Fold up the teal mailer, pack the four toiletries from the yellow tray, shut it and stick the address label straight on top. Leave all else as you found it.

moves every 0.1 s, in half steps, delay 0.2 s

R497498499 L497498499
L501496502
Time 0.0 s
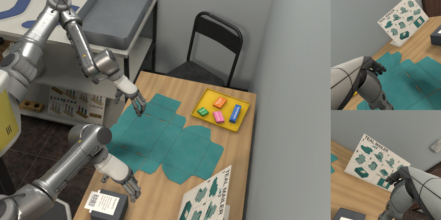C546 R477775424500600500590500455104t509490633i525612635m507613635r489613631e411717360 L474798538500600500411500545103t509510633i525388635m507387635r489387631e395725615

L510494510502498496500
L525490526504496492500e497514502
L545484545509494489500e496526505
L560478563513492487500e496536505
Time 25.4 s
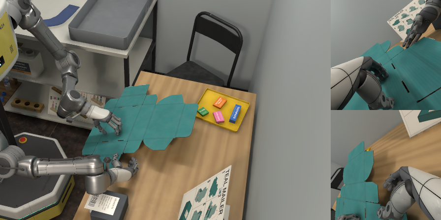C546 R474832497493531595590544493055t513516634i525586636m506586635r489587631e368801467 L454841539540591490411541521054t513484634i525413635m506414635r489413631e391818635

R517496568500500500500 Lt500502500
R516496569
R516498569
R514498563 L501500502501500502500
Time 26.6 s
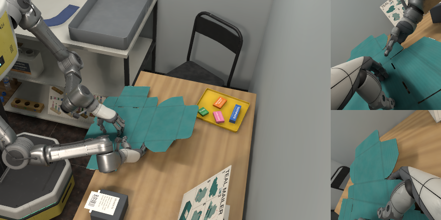C546 R481833520493531595589544493056t513516634i524589636m506586635r489587631e372804478 L456840539511599496403512523055t513486635i524415635m506415634r489413631e398813627

R477478509489492495500 L504524502509502523500i501497501e532478490
R471484507493490476500i502491499 Lm501496501e511492495
R466490506494490466500i501490499 L495520503503500508500
R467490508494490463500i501490499 Li501495502m500495502
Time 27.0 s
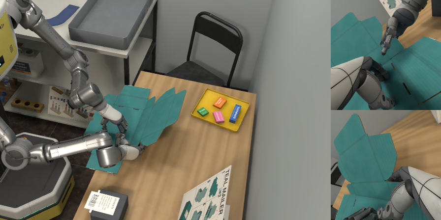C546 R477830521488537592590544493058t513516634i525591636m506589636r489587631e369805475 L457841538495600500403495524053t513485635i524416635m507416634r489413631e405809626

R468498507494492463500i500491499 Li501495502m500495502
R470506506496494462500m501496500 Li501494501m500495502
R473512506496494462500i499493500 Lm500495502
R473514506496494462500 L497520502m500494501
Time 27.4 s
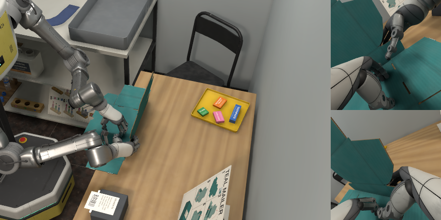C546 R471829522494544589598519498056t513515634i526586635m506588635r489587631e359811475 L457841539494600500403495523054t513485635i524416636m507415635r489413631e405809626

R472514505495496465500m500497499 Li502494501
R475512505496496469500 Li502493501
R493506500500498493500
R512498497502502521500i499497500 Lm500494502
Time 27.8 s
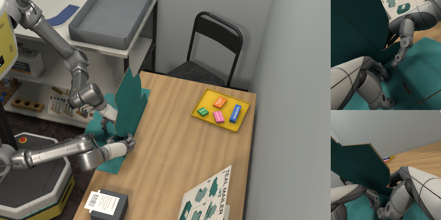C546 R466832523504548588600491501054t513515634i525584635m507587635r489587631e351816477 L457841539494600500403495523054t513485635i525415636m507414635r489413631e405809626

R523494494501504533500 Li502493500
R524492493502506535500i499499500
R524492493502506535500i500500499
R524492493500504536500m499499500
